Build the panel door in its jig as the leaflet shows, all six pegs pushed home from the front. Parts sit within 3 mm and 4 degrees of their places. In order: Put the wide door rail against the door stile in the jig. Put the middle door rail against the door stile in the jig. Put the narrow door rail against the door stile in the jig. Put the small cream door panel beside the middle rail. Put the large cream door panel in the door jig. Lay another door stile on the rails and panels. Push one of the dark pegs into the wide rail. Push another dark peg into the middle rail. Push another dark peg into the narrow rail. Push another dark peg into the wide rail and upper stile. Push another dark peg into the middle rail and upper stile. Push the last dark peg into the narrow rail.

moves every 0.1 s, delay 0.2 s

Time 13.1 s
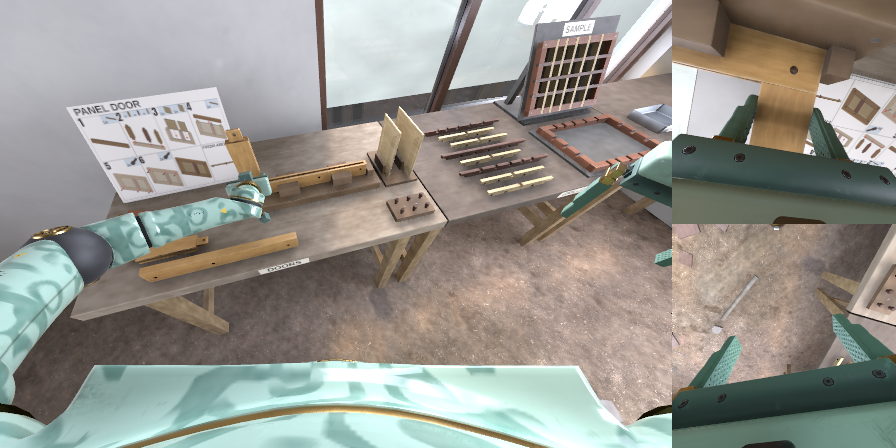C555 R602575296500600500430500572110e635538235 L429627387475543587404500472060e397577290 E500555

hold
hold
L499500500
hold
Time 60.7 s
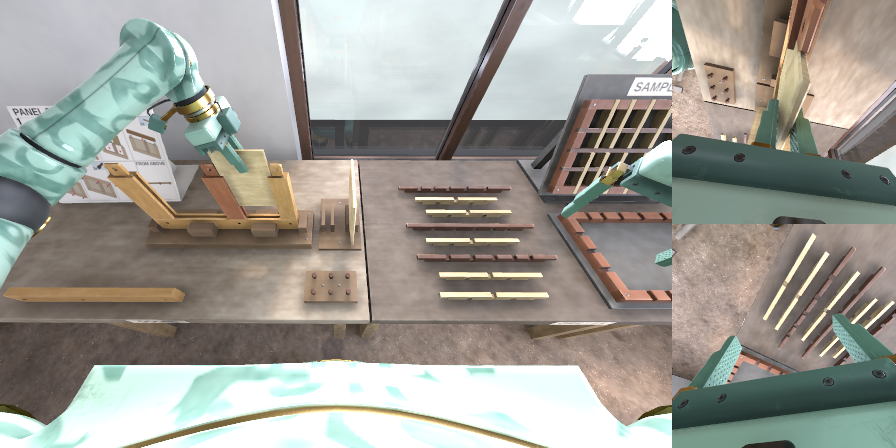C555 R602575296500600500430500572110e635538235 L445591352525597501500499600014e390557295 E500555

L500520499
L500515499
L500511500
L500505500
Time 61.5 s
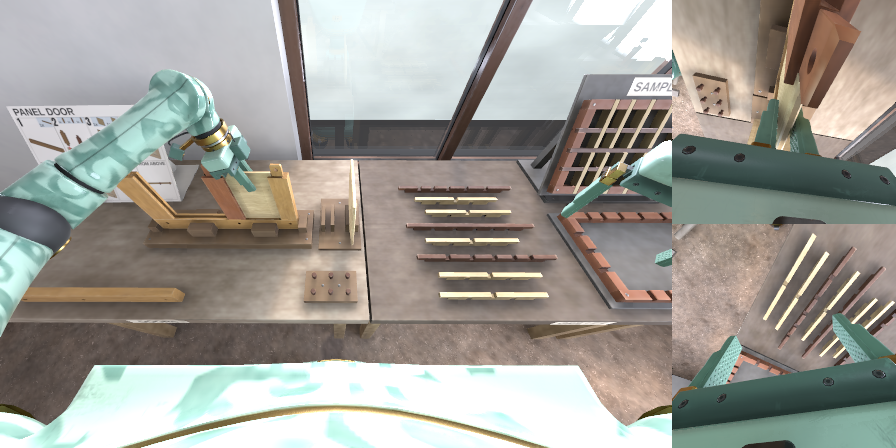C555 R602575296500600500430500572110e635538235 L444602352525597501501499600014e391563293 E500555

hold
hold
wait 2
L500487499
L500473500
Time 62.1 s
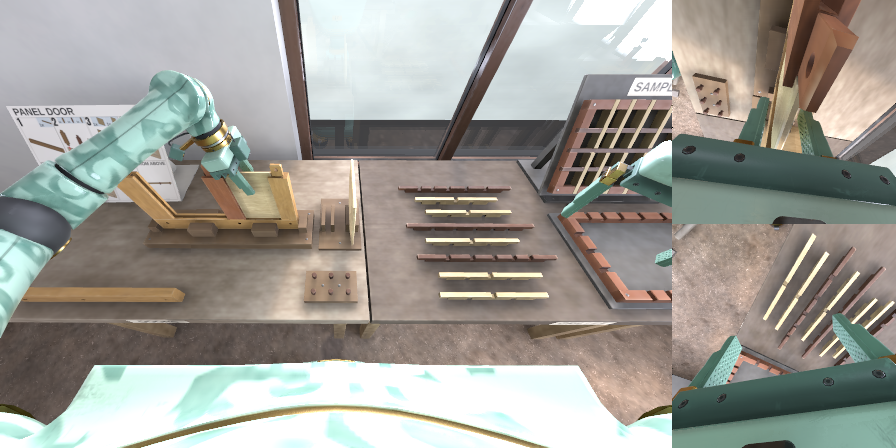C555 R602575296500600500430500572110e635538235 L444603352525597501501499600035e391563293 E500555

L502463500499498500500
L504459499499495500500
L508467500498490501500
L513478500497485502500
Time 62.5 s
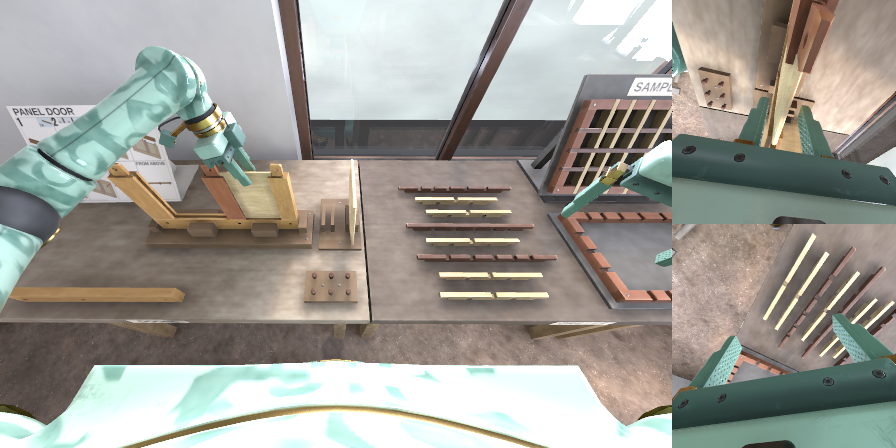C555 R602575296500600500430500572110e635538235 L445590352525597501498500600035e390555295 E500555

L517485500497483502500
L520488500498483502500
L522491500498483502500e514491510
L525492499497483502503e517492511
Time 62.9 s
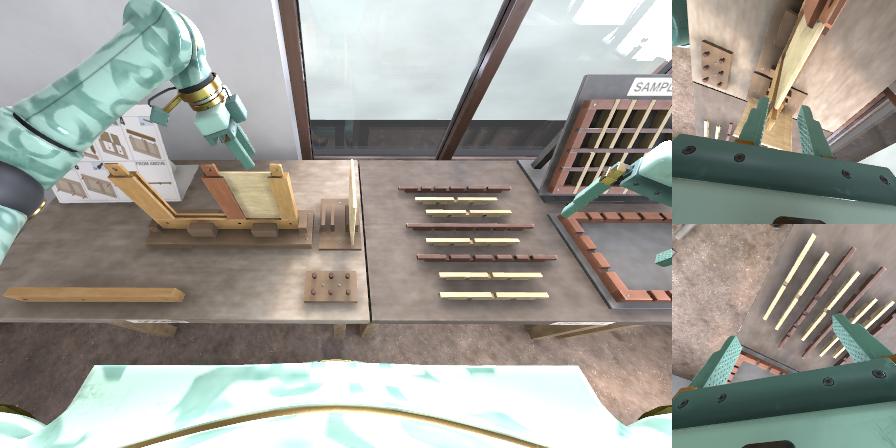C555 R602575296500600500430500572110e635538235 L451581352522598503475503597035e394547299 E500555

L527495500497483502500
L528498500497483502500
L529500499498483502500
L530502499498483502500
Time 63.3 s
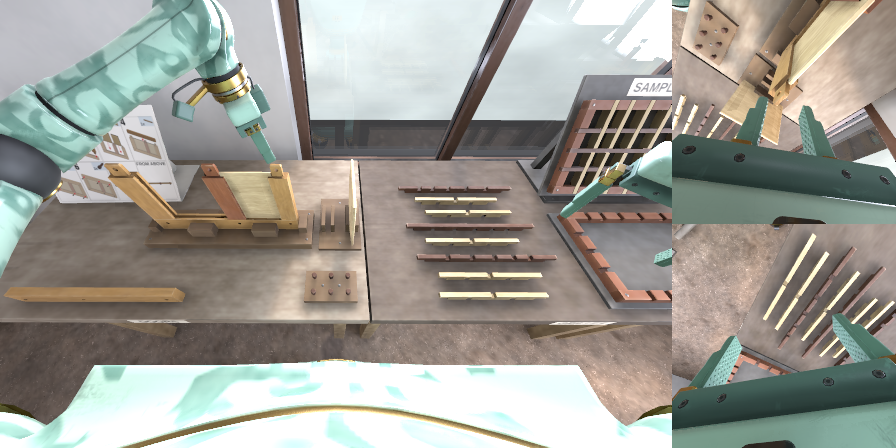C555 R602575296500600500430500572110e635538235 L463578352517598504450505587038e402543304 E500555

L531504499498483502500
L532505499498483501500
L532508499497483501500
L531510499497483502500
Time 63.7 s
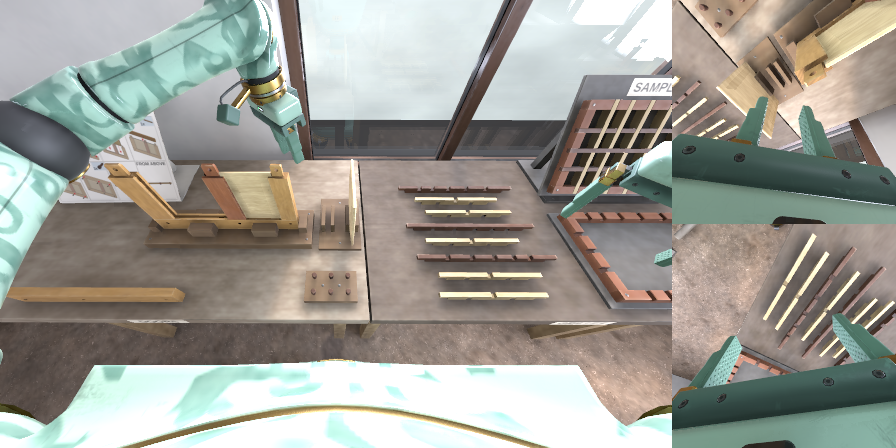C555 R602575296500600500430500572110e635538235 L476580352513599505429506571038e413540309 E500555

L530511499498483502500
L529513499498483502500
L527515499498484502500
L526516499498483501500
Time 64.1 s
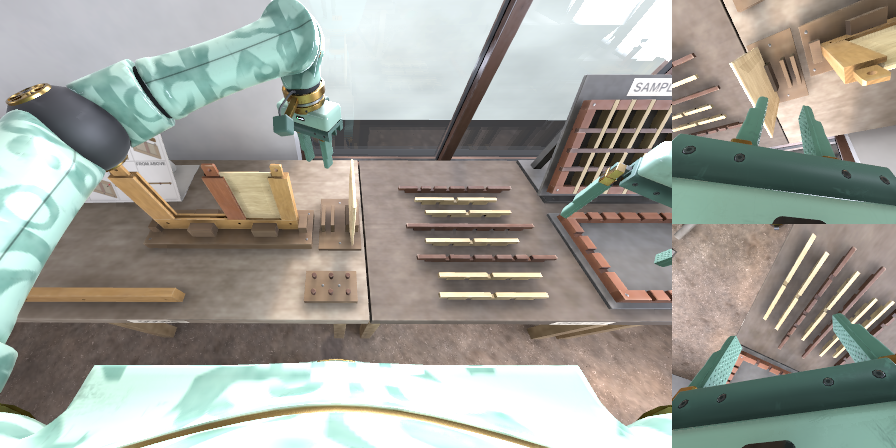C555 R602575296500600500430500572110e635538235 L490585352509600504413506549038e426539312 E500555

L523518498498483501500
L521519498498483502500
L518520499498484502500
L514520499498485501500
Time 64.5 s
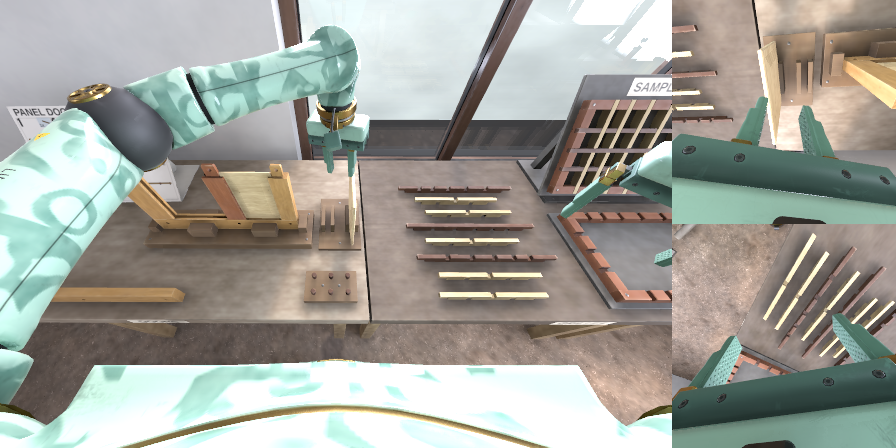C555 R602575296500600500430500572110e635538235 L502594352505600502402504521038e439541312 E500555

L510516499498488501500
L506511499499492501500
L503505499500496500500
hold
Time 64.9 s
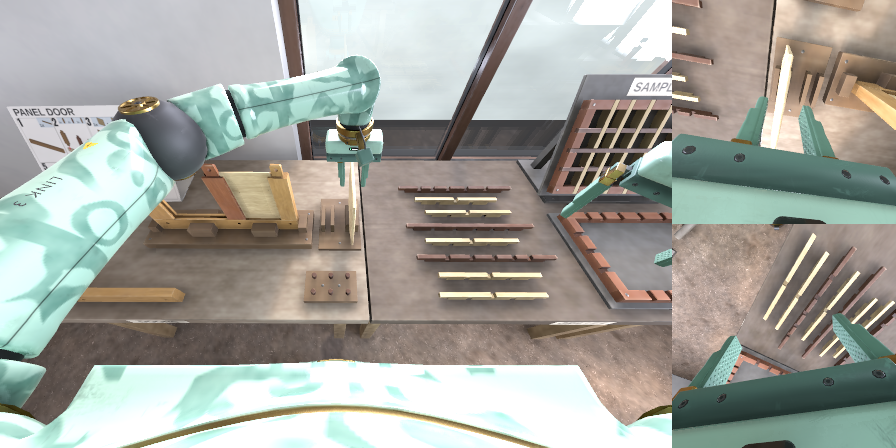C555 R602575296500600500430500572110e635538235 L507600351503600500400503503038e446544311 E500555

hold
L499499500500500500500
hold
L500504500
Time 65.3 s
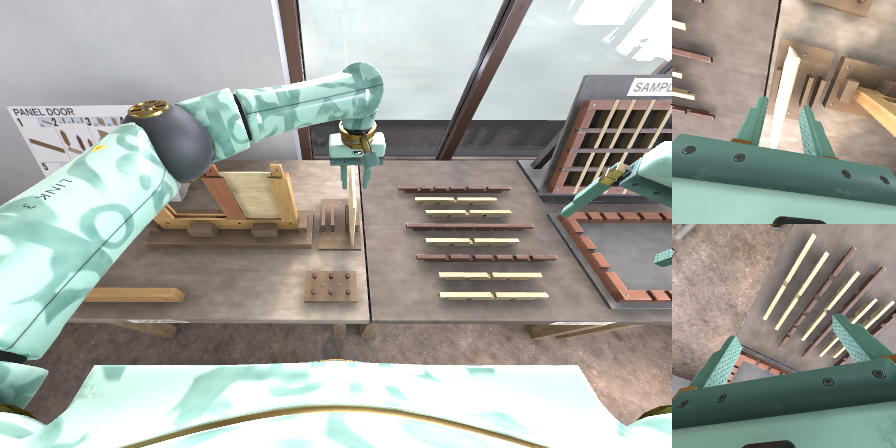C555 R602575296500600500430500572110e635538235 L507601351503600500400503501038e446544311 E500555

L499513501
L499520502
L499524502500499500500
L499523501
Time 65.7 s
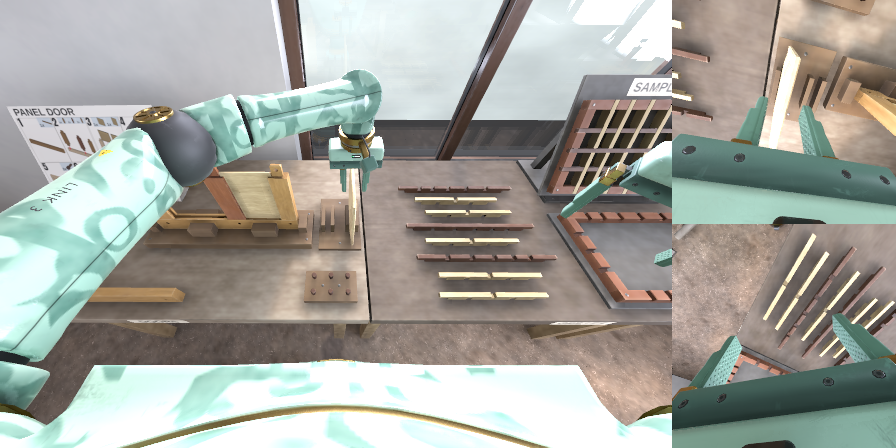C555 R602575296500600500430500572110e635538235 L507606352503600500400503501038e447547311 E500555

L499522500
L500516499
L500510499
L500504500501500500461
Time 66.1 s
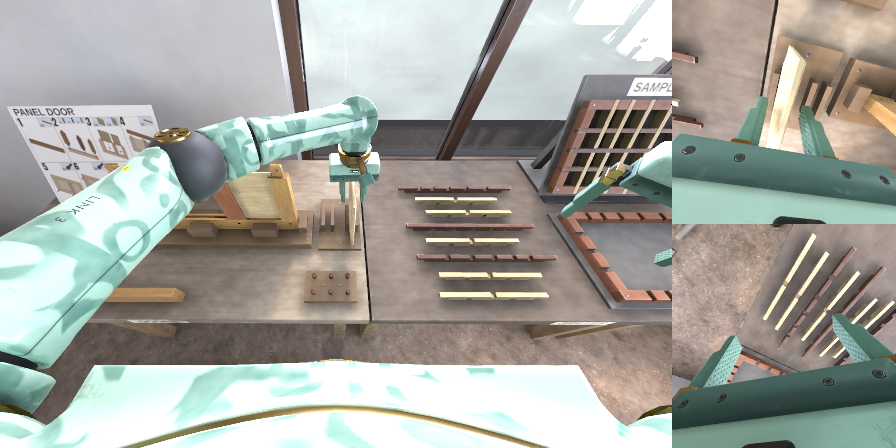C555 R602575296500600500430500572110e635538235 L507616352502600500400502500038e448552310 E500555

L500502500
hold
hold
hold
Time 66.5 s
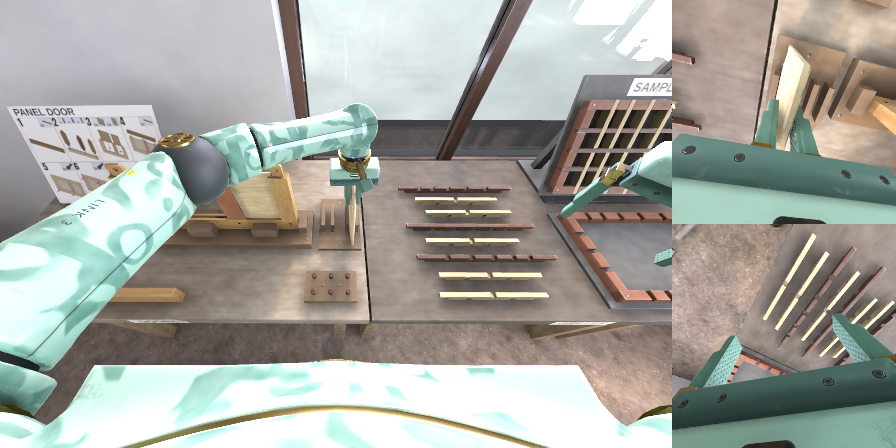C555 R602575296500600500430500572110e635538235 L507617353502600500400502500014e448553310 E500555

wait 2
L499488499
L499474499
L498463497500502500500
L495461491500504500500
L487467478500509500500
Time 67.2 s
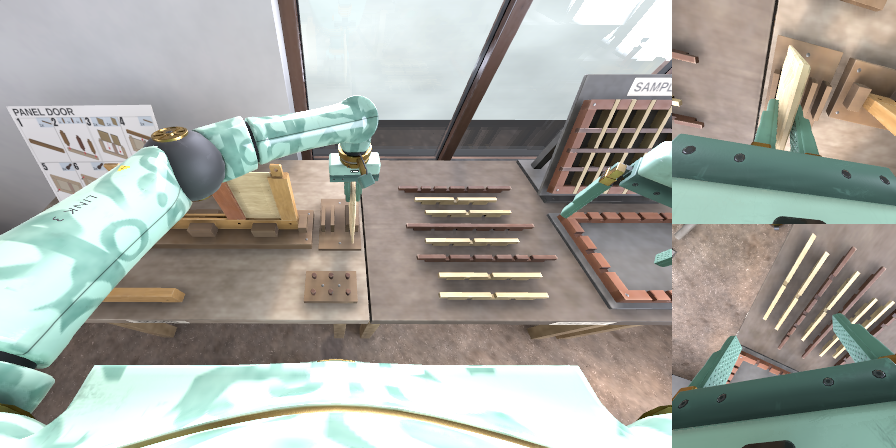C555 R602575296500600500430500572110e635538235 L506610352502600500400502501014e446548311 E500555

L477474467500514500500
L470475465500517500500
L466474468499517500500
L464473472499516501500
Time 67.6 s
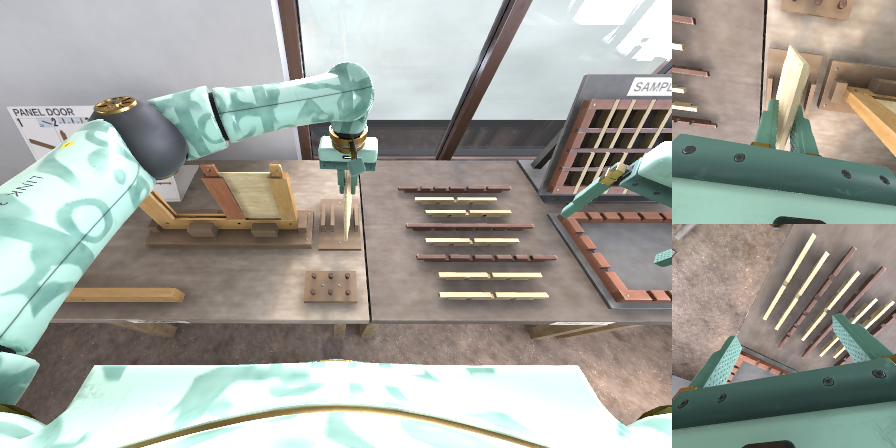C555 R602576296500600500430500572110e635538235 L499597341503600500401502517014e430541312 E500555

L462472476500515501500
L460471481500514501500
L459471484500514500500e461486486
L458471486500514500500e463488484
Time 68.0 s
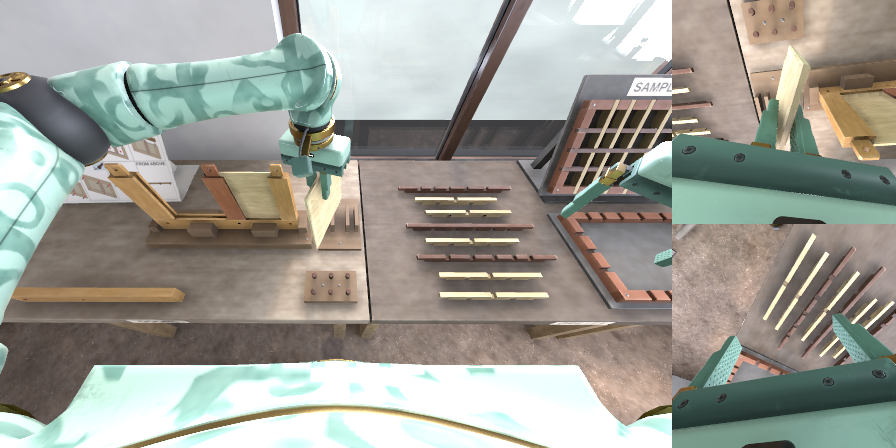C555 R602575296500600500430500572110e635538235 L481583329502600500409502542014e411533308 E500555

L457471489500513501500e465487482
L457471492500513501500
L457471494500513501500
L455471496500513501500
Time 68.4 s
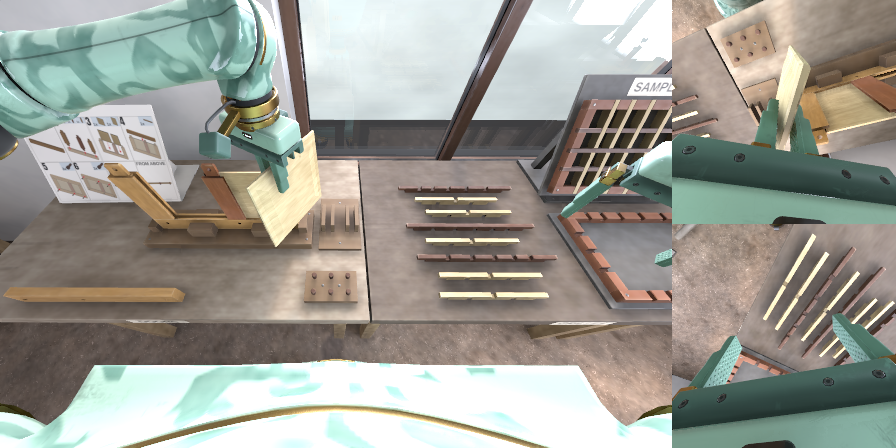C555 R602575296500600500430500572110e635538235 L465572324502600500418502557014e395528300 E500555

L455472498500513500500
L455473501500514500500
L454474503500514500500
L454475505501513501500
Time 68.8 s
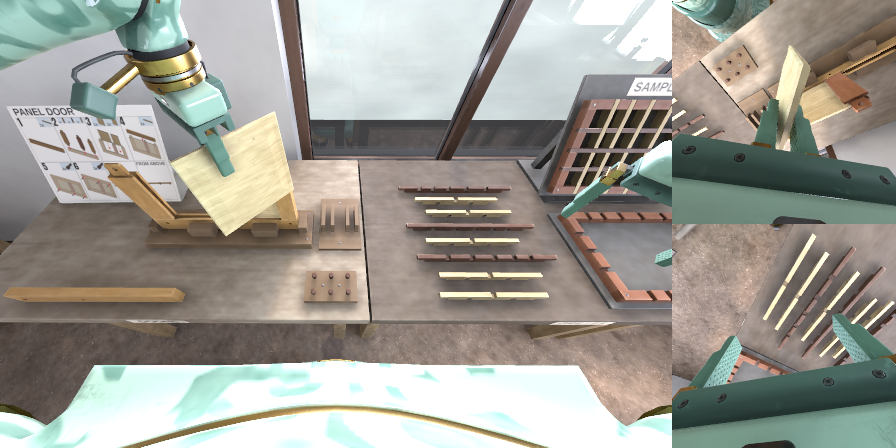C555 R602575296500600500430500572110e635538235 L446560323501600499431502573014e382523289 E500555

L454476508501514501500e483485475
L454478511500514500500e488482478
L454479514501515500500e491484481
L455483518501516501500e495486486
